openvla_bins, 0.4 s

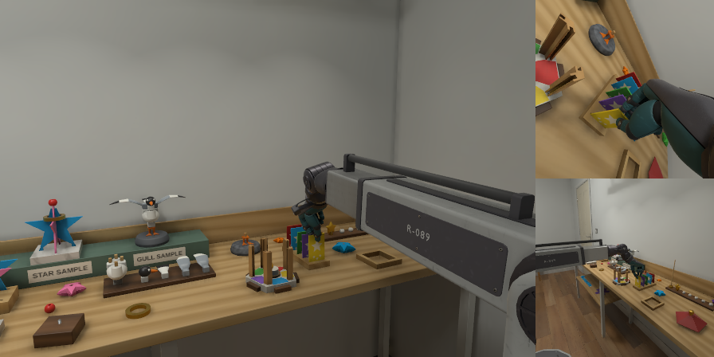R 140 170 1021, 33 90 28, -41 -13 90, 0, tips 15 41 122, 24 53 121, 6 54 122, -8 30 73, -17 31 64. Base. Camera 1216, -2 -99 -15

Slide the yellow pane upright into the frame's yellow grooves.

123 81 117 128 114 126 0 128 128 128 128 128 128 128 128 128 128 127 126 127 127 125 128 128 128
